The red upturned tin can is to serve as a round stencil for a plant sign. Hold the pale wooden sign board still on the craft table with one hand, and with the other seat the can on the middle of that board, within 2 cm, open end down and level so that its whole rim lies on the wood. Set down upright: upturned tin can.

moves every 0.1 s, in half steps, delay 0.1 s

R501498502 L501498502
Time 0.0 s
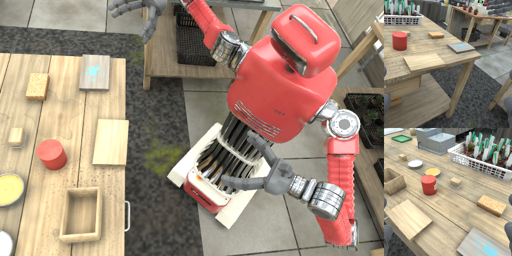C557 R478657438437539433427499568126t518426647i518574647m482574647r482426647e533690535 L565669333419526553550481585126t518574647i518426647m482426647r482574647e665717298

R496504491502500499500t500504500i500496500m500496500r500504500 L490502503499500498500t500496500i500504500m500504500r500496500
R485512474503498498500t500507500i500493500m500493500r500507500 L471510505495498496500t500493500i500508500m500508500r500492500
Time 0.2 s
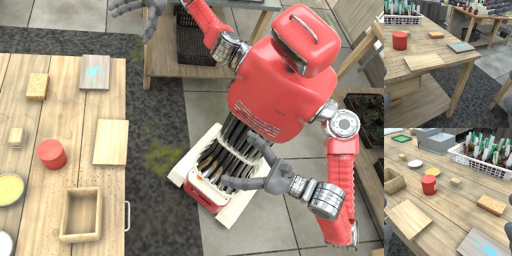C557 R478657438437539433427499568126t518426647i518574647m482574647r482426647e533690535 L565669334419526553550481585126t518574647i518426647m482426647r482574647e665717298

R470526447506494495500t500510500i500490500m500490500r500510500 L445520507490498493500t500490500i500510500m500510500r500490500
R458536429510494493500t500510500i500490500m500490500r500510500 L423530508486496491500t500490500i500510500m500510500r500490500
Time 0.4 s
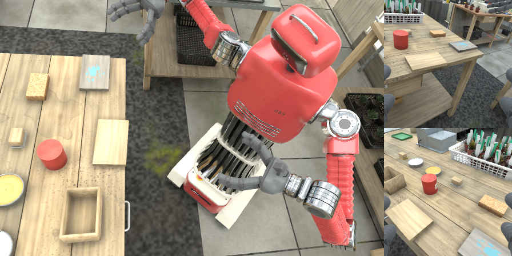C557 R476659435438540433426499567120t518432647i518568647m482568647r482432647e532689534 L561671334420529552549482585120t518568647i518432647m482432647r482568647e663716298

R450542415513492490500t500509500i500495500m500495500r500505500 L407536510484496489500t500491500i500510500m500510500r500490500
R448542411513492490500i500496500m500496500r500504500e413464445 L402538509483494488500t500493500i500510500m500510500r500490500
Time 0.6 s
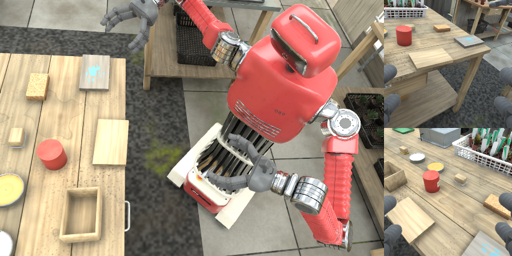C557 R471664427441545433424498565107t518439647i518562647m482562647r482438647e526685532 L553675335420534549547485587107t518562647i518438647m482438647r482562647e657714297

R448544409511492492500t500497500i500499500m500499500r500501500e412476436 L400536511483494488500t500495500i500511500m500511500r500489500
R448544409511494492500t500501501i500487501m500487501r500513501 L398536512483494488500t500495500i500511500m500511500r500489500
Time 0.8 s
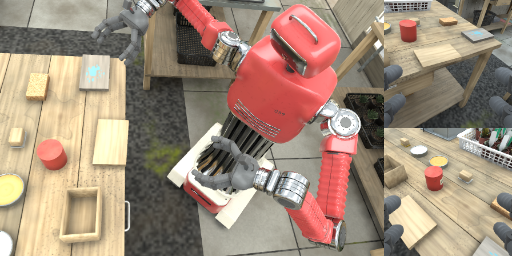C557 R466668417445550433422498563102t518442647i518560647m482560647r482440647e517681527 L542679336421541546545488588096t518557647i518445647m482445647r482555647e649712297

R448542409511492492500t500497500i500500499m500500499r500500499 L398536512482494489500t500494500i500511500m500511500r500489500
R448542409513492490500t500502499i500500499m500500499r500500499 L398536512482494489500t500493500i500510500m500510500r500490500
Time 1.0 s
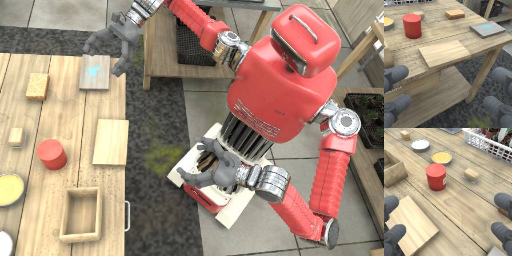C557 R460673408448555434421498561098t518440648i518555648m482555648r482445648e508679520 L532683337422547542543491590087t518554647i518451647m482451647r482549647e640710298

R447544407514492492500t500508500i500492500m500492500r500508500 L398536512482496489500t500492500i500505500m500505500r500495500
R448544409512492493500t500517500i500477500m500477500r500523500 L398538512483494488500t500491500i500504500m500504500r500496500
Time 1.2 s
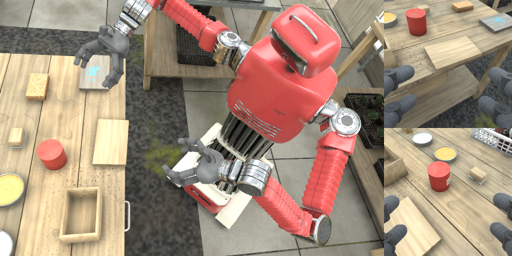C557 R455678398453560436419498558100t518441647i518557647m482557647r482443647e500677511 L521688338424553537541495591076t518550647i518457647m482457647r482543647e632707300

R448544409511492492500t500499500i500502500m500502500r500498500 L398540512482494486500t500502500
R450546410511494492500t500494499 L400540513480494487500t500496499i500513498m500513498r500487498
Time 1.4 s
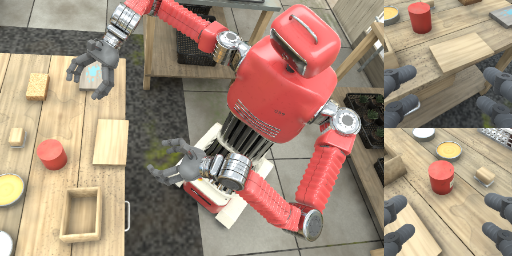C557 R449683388456564437417498556076t518451647i518543647m482543647r482457647e493677502 L511692339426558533540499592069t518544647i518459647m482459647r482541647e623703303

R448548409511494492500 L398542512482494489500t500500499i500501500m500501500r500499500
R448550411511492492500e463502405 L400546511482494489500t500496500i500498500m500498500r500502500
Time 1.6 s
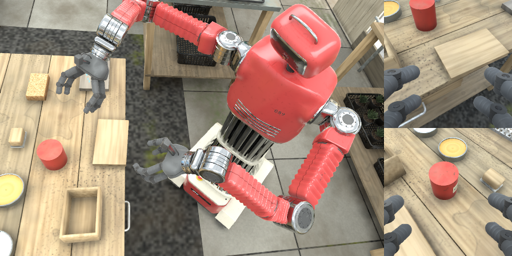C557 R444689379460568439416498554094t518444647i518554647m482554647r482446647e487677492 L500697340428564528539504592064t518545647i518465646m482465646r482535646e615699306

R452550416511492492500 L406546511482494489500t500497501
R454552419512492493500 L412546514483496490500t500497500
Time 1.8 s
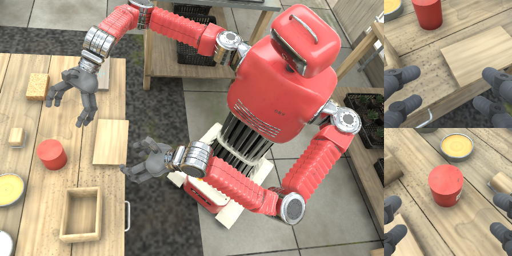C557 R439694370465572441414499551098t518443646i518557647m482557647r482443647e483678482 L490702341431569522537508593065t518543646i518461647m482461647r482538647e607696312

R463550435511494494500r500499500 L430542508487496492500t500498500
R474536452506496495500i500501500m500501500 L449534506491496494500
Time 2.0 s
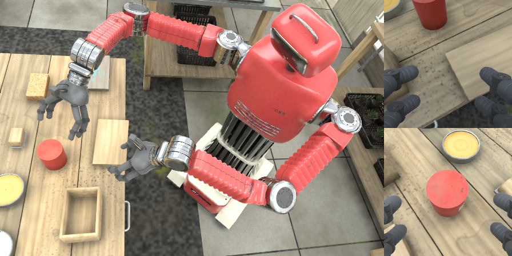C557 R434700362468576443412500548098t518443646i518557647m482557647r482443647e480678472 L482707342433572518537512592065t518541647i518460646m482460646r482540646e599693318

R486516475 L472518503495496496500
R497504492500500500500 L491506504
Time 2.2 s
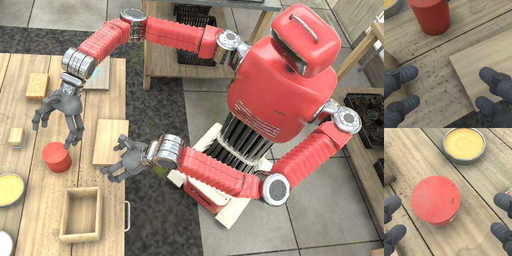C557 R432704357470578445412500547099t518443646i518557647m482557647r482443647e479679465 L477711342434574515536513593064t518541647i518460646m482460646r482540646e594691323

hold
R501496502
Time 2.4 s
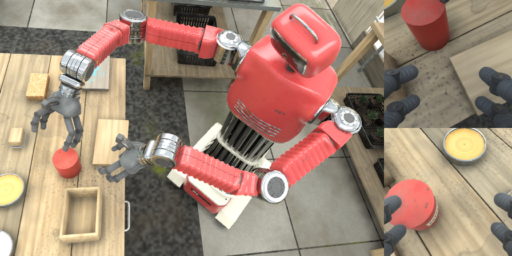C557 R432705357470578445412500547099t518443646i518557647m482557647r482443647e479680463 L476711342435574514535514593064t518541647i518460646m482460646r482540646e593691324

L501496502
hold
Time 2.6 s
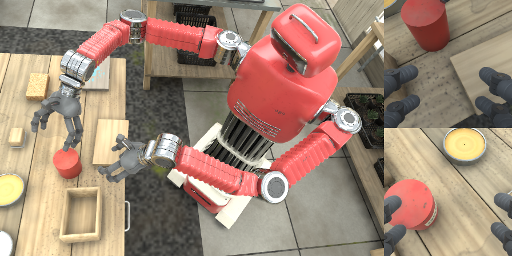C557 R431705357470578445412500547099t518443646i518558647m482558647r482443647e479680463 L476711342434574514535514593064t518541647i518460646m482460646r482540646e593691324

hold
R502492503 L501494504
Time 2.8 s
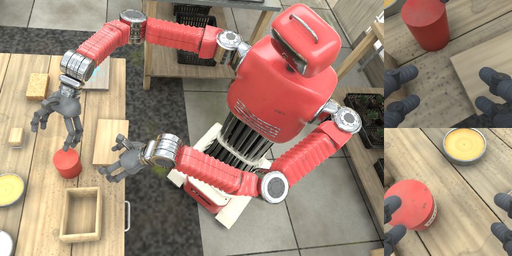C557 R431705357470578445412500547099t518443646i518558647m482558647r482443647e479680463 L476711342434574514535514593064t518541647i518460646m482460646r482540646e593691324

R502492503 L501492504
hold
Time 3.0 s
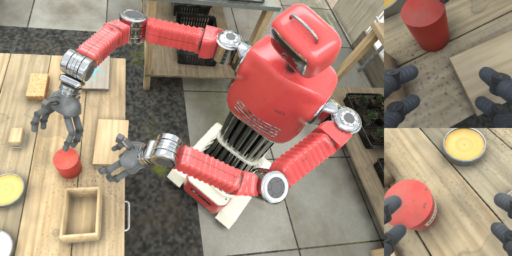C557 R432704357470578445412500547099t518443646i518558647m482558647r482443647e479680463 L476711342434574514535513593064t518541647i518460646m482460646r482540646e593691324

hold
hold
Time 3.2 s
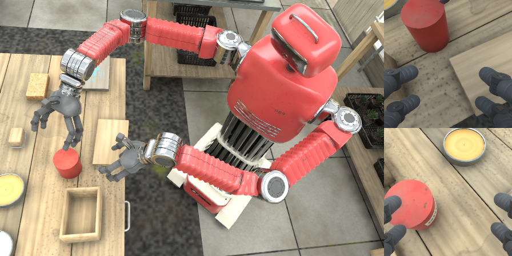C557 R432704357470578445412500547099t518443646i518558647m482558647r482443647e479680463 L476711342434574514535514593064t518541647i518460646m482460646r482540646e593691324

R512494489500498500500t500504500i500498500m500498500r500502500 L498500501
R524490472500496500500t500505500i500496500m500496500r500504500 L496502501
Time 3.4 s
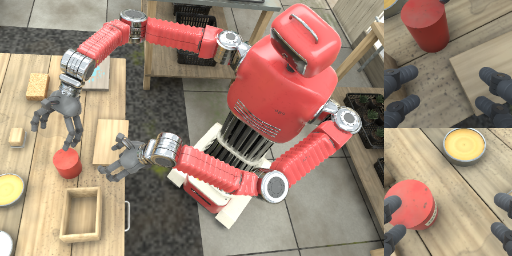C557 R432704357470578445412500547099t518443646i518557647m482557647r482443647e479680463 L476711342434574514535513593064t518541647i518460646m482460646r482540646e593691324

R538488451500492500500i500496500m500496500 L492504503
R545494443500492500500t500501500i500497500m500497500r500503500 L492504503
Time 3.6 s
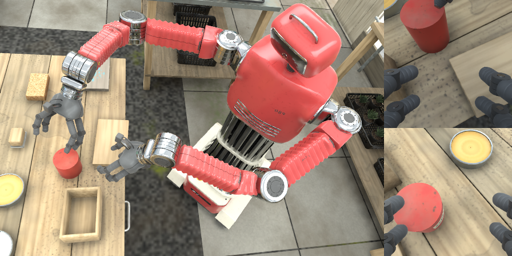C557 R435703353471578444411500546093t518447646i518555647m482555647r482445647e479679461 L476711342434574514535513593064t518541647i518460646m482460646r482540646e593691325

R539524453500492500500t500506501i500489501m500489501r500511501 L491506504
R527556469500492500500t500499500i500498500m500498500r500502500 L490508503
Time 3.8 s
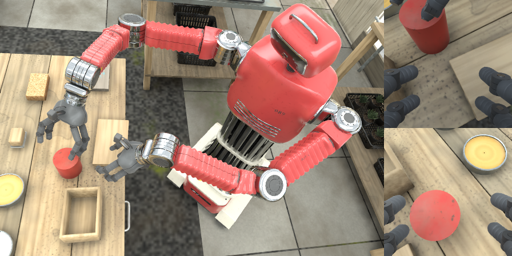C557 R439703347473578443410500543090t518447646i518553647m482553647r482447647e478679457 L475712343434574514535513593064t518541647i518460646m482460646r482540646e592691326

R512568489t500500501 L488510504
R505554496t500502500i500495500m500495500r500505500 L491510504
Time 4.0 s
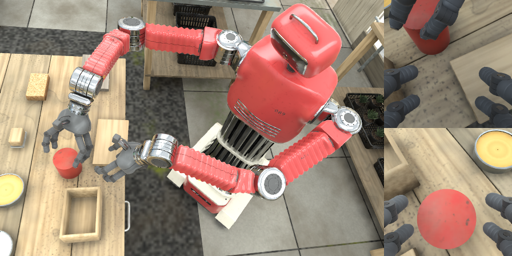C557 R441711344475578443409500541084t518449647i518549647m482549647r482451647e478682455 L473714343434574514535513593064t518541647i518460646m482460646r482540646e591691327

R503540500t500500499i500500499m500500499r500500499 L494510502
R501528502t500503500i500496500m500496500r500504500 L497508502
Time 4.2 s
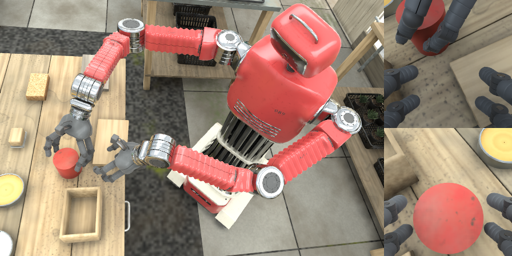C557 R442716344475578443408500540082t518450647i518548647m482548647r482452647e478684456 L472715343434574514535513593064t518541647i518460646m482460646r482540646e590691328

R500512503t500505500i500496500m500496500r500504500 L497508502
Rt500505500 L500506503
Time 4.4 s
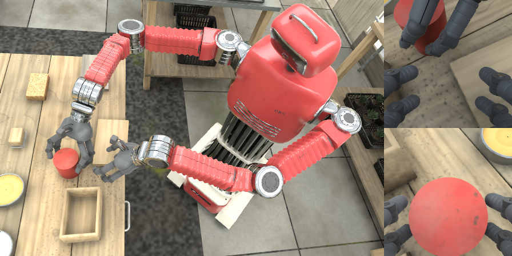C557 R442719344475578443408500540081t518450647i518547647m482547647r482453647e478685456 L472716343434574514535513593064t518541647i518460646m482460646r482540646e590691328

Rt500504500i500495500m500495500r500504500 L500506503e498512504
R501498502t500503500i500495500m500495500r500504500e500494503 L500506503
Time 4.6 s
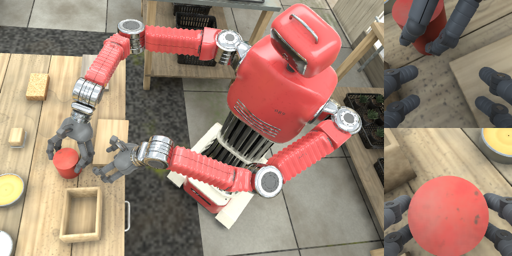C557 R442719344475578442408500540074t518454647i518544647m482544647r482456647e478685456 L472717343434574514535513593064t518541647i518460646m482460646r482540646e590692329

Rt500503500r500504500 L500506500
R501494502t500504500i500495500m500495500r500505500
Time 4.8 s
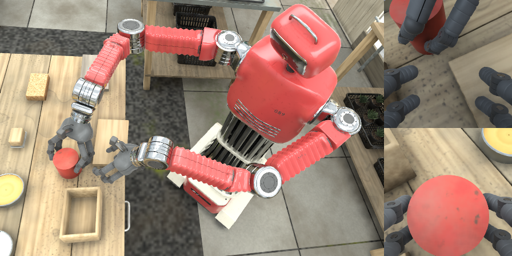C557 R442719344475578442408500540069t518456647i518541647m482542647r482458647e478685456 L471718343434574514535513593064t518541647i518460646m482460646r482540646e590693329

Rt500505500i500495500m500495500r500505500 L503500500
Rt500505500i500500499m500500499r500500499
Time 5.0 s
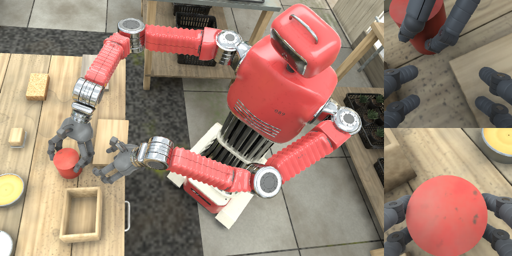C557 R442719344475578442408500540066t518458647i518540647m482540647r482459647e478685456 L472718343434574514535514593064t518541647i518460646m482460646r482540646e590693329

Rt500505500i500492499m500491499r500509499 L501498502
Rt500511498i500481497m500481497r500518497
